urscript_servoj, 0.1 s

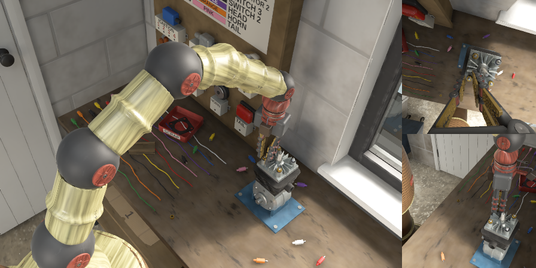R joints 30 26 27 76 1 50 164, 600 -325 257, 1 1 -100, -24 -97 -1, 18. Torso joints 334. Base. Camera -320 -410 1306, 65 21 -73, 32 -95 2
servoj([0.5243, 0.4502, 0.4797, 1.3239, 0.0137, 0.8791, 2.8555])
rq_move(220)
set_torso([0.334])
set_base([0.000, 0.000, 0.0000])

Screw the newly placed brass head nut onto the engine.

servoj([0.5213, 0.4546, 0.4779, 1.3185, 0.0103, 0.8839, 2.5421])
rq_move(204)
